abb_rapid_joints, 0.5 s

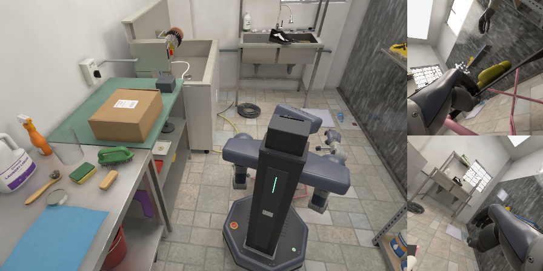R joints 26 16 -12 119 32 -56 -19, 552 -219 618, 70 14 -70, 68 14 72, 32, tips 15 23 124, 21 70 126, 4 70 125, -12 71 121, -27 73 109. L joints 17 10 5 47 107 -78 -128, 500 126 298, 59 -64 -49, -30 39 -87, 2, tips 15 -39 123, 21 -56 124, 4 -57 125, -13 -54 121, -27 -56 109. Torso joints 129. Base. Camera -794 -20 1616, 68 36 -64, 43 -90 -5
T_ROB_R: MoveAbsJ [26.3,16.1,-12.3,119.4,32.0,-55.9,-19.1], vmax, fine, tool0;
T_ROB_R: g_MoveTo 32.2;
T_ROB_R: Set_thumb [14.7,23.0,123.9];
T_ROB_R: Set_index [21.3,70.1,125.6];
T_ROB_R: Set_middle [4.3,70.3,125.4];
T_ROB_R: Set_ring [-12.2,70.6,121.5];
T_ROB_R: Set_little [-27.4,72.6,109.3];
T_ROB_L: MoveAbsJ [17.2,9.8,4.5,47.1,106.6,-77.9,-128.4], vmax, fine, tool0;
T_ROB_L: g_MoveTo 2.5;
T_ROB_L: Set_thumb [15.0,-38.9,122.7];
T_ROB_L: Set_index [21.2,-55.7,124.2];
T_ROB_L: Set_middle [4.0,-57.0,125.1];
T_ROB_L: Set_ring [-13.1,-53.7,120.7];
T_ROB_L: Set_little [-27.5,-55.9,109.4];
Set_torso [128.9];
Set_base [0.0,0.0,0.0];

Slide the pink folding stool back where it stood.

T_ROB_R: g_MoveTo 32.4;
T_ROB_R: Set_thumb [14.6,23.1,123.9];
T_ROB_R: Set_index [21.2,69.5,125.5];
T_ROB_R: Set_middle [4.4,69.7,125.3];
T_ROB_R: Set_ring [-12.2,70.2,121.3];
T_ROB_R: Set_little [-27.2,71.8,109.3];
T_ROB_L: MoveAbsJ [17.8,9.8,4.7,46.9,105.1,-77.5,-127.8], vmax, fine, tool0;
T_ROB_L: g_MoveTo 0.0;
T_ROB_L: Set_thumb [15.4,-50.8,118.2];
T_ROB_L: Set_index [20.7,-50.2,121.7];
T_ROB_L: Set_middle [4.0,-53.1,123.0];
T_ROB_L: Set_ring [-12.6,-50.7,119.2];
